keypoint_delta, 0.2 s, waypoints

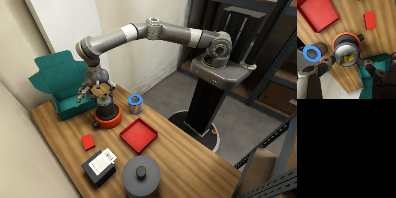R -257 586 599, 0 100 0, -97 0 -24, 63, tips 0 -44 176, 30 125 157, 0 42 178, -30 124 157. Base. Camera 811, 0 72 70, 100 -1 0

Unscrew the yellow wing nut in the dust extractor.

R493499498504500501495500499t500499500i500500500m500501500r500500500 B500500500
